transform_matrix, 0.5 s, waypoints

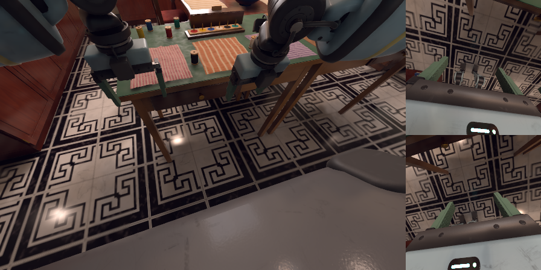R 503 -235 858, 24 0 -97, 0 -100 0, 90. L 547 54 884, 0 0 -100, 0 -100 0, 110. Base. Camera 229 -21 1130, 52 -16 -84, -30 -96 0
right matrix: 0.971 -0.002 0.240 0.503 -0.002 -1.000 -0.001 -0.235 0.240 0.000 -0.971 0.858; gripper: 0.090
left matrix: 1.000 0.002 -0.001 0.547 0.002 -1.000 0.000 0.054 -0.001 0.000 -1.000 0.884; gripper: 0.110
base: 0.000 0.000 0.000

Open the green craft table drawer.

right matrix: 0.808 -0.003 0.590 0.566 -0.003 -1.000 -0.001 -0.193 0.590 -0.001 -0.808 0.801; gripper: 0.069
left matrix: 1.000 0.002 -0.001 0.547 0.002 -1.000 -0.001 0.054 -0.001 0.001 -1.000 0.884
